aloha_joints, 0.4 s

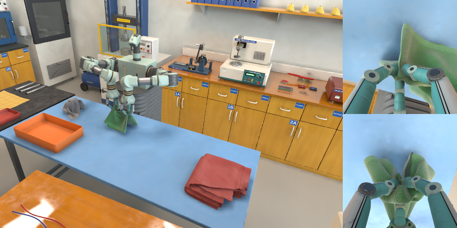R joints 108 0 -98 83 -101 97 85, 470 98 129, 1 7 -100, -82 57 3, 10, tips 0 -9 145, 12 7 146, -14 9 145. L joints 112 44 -105 104 -105 103 -9, 480 221 128, -1 -5 -100, 83 -56 2, 6, tips 0 12 145, 7 -3 146, -11 -7 145. Torso joints 247. Base. Camera 1631 1059 940, -79 -35 -50, -44 90 5
[1.963, 0.769, -1.832, 1.821, -1.825, 1.791, -0.150, 0.04, 0.000, 0.012, 0.145, 0.007, -0.003, 0.146, -0.011, -0.007, 0.145, 1.886, 0.004, -1.705, 1.443, -1.755, 1.698, 1.488, 0.07, 0.000, -0.009, 0.145, 0.012, 0.007, 0.146, -0.014, 0.009, 0.145, 0.247, 0.000, 0.000, 0.000]

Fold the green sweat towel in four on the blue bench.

[2.048, 0.721, -1.809, 1.739, -1.772, 1.883, -0.210, 0.25, 0.000, -0.016, 0.125, -0.031, 0.018, 0.108, 0.022, 0.013, 0.113, 1.978, 0.027, -1.686, 1.390, -1.698, 1.783, 1.372, 0.23, 0.000, 0.020, 0.124, -0.025, -0.014, 0.111, 0.021, -0.012, 0.114, 0.247, 0.000, 0.000, 0.000]
